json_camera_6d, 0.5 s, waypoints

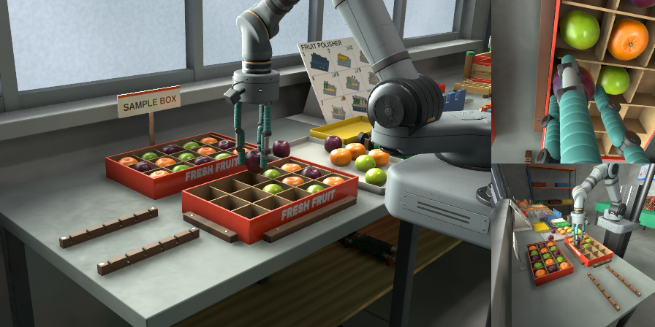R 22 -12 1287, -1 95 32, 99 -3 11, 46. Base. Camera 497, 1 -95 -33
{"arm": {"position": [0.022, -0.012, 1.287], "rotation": [-0.112, -0.322, 0.940, 0.994, -0.026, 0.109], "gripper": 0.046}, "base": [0.000, 0.000, 0.000]}

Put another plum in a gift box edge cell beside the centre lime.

{"arm": {"position": [0.018, 0.020, 1.287], "rotation": [-0.111, -0.319, 0.941, 0.994, -0.027, 0.108], "gripper": 0.044}, "base": [0.000, 0.000, 0.000]}
